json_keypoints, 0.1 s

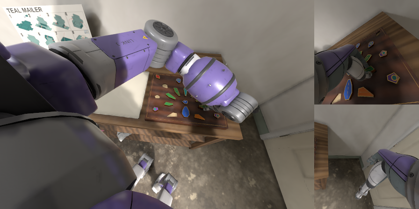R 401 -359 342, 1 0 -100, 99 -17 1, 96, tips 15 -12 123, 21 106 124, 4 106 125, -13 107 122. L 472 -2 53, 0 0 -100, -74 -67 0, 6, tips 15 -31 124, 16 -59 125, 7 -45 63, -10 -43 55. Base. Head 37 62. Camera 137 39 517, 38 29 -88, 61 -79 0
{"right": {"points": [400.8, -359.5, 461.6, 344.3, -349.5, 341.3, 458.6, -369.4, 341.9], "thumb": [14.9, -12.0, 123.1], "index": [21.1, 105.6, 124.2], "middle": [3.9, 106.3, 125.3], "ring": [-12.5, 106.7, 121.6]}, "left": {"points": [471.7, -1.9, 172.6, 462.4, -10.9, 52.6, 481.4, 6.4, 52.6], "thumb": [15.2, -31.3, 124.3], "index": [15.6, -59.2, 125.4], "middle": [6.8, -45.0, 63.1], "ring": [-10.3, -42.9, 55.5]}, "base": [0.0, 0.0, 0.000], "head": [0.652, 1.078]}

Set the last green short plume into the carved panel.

{"left": {"points": [472.2, -2.6, 169.1, 464.4, -8.9, 49.1, 479.3, 4.5, 49.1], "thumb": [17.1, -49.6, 118.4], "index": [18.5, -42.2, 118.8], "middle": [6.8, -45.0, 63.0], "ring": [-10.3, -43.0, 55.4]}, "head": [0.650, 1.077]}
